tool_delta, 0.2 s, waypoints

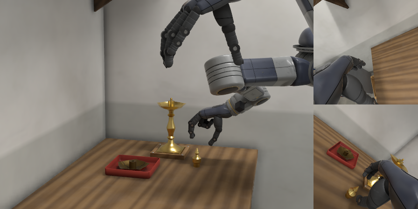R 153 426 1523, -29 95 10, -90 -31 30, 50, tips 15 14 124, 23 79 125, 7 80 125, -10 40 66, -22 39 59. L 77 83 784, 0 100 0, 100 0 7, 96, tips 15 12 123, 21 -106 124, 4 -106 125, -13 -107 122, -28 -104 102. Base. Camera 528, 0 20 98, 100 -1 0

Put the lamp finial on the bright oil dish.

R501501510508501500492t500506500i500498500m500497499r500500500l500500500 L500500500500500500500 B500500500
